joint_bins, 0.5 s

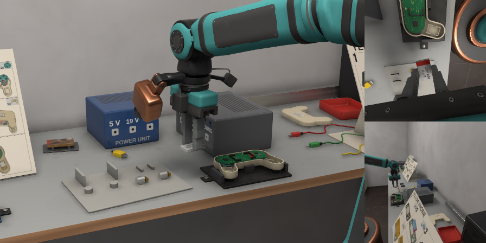R joints -12 -14 120 1 74 -91, 493 93 98, 0 1 -100, -98 -22 0, 27. Camera -591 572 542, 87 -37 -32, -39 -92 1

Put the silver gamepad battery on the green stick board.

170 133 133 127 118 111 55
